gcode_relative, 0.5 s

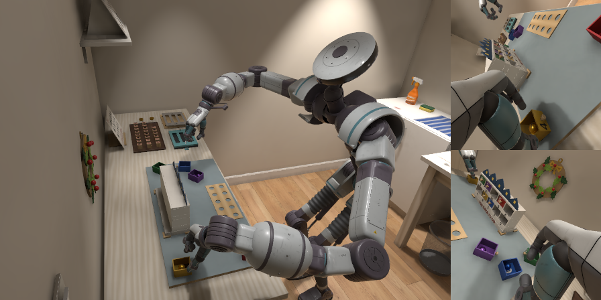R 659 -330 152, 12 7 -99, 85 50 14, 18, tips 24 32 133, 25 85 135, 9 55 92. L 826 313 71, 42 -3 -91, 7 100 0, 36, tips 21 -19 153, 21 -97 155, 9 -54 93. Base. Camera 972 1013 909, -29 -81 -51, -95 31 5

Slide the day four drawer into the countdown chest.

T1 G91 G1 X0.0 Y0.0 Z0.0 A0.0 B0.0 C0.0 S17.7
T2 G91 G1 X-0.8 Y0.4 Z-18.5 A0.0 B0.0 C0.6 S36.1
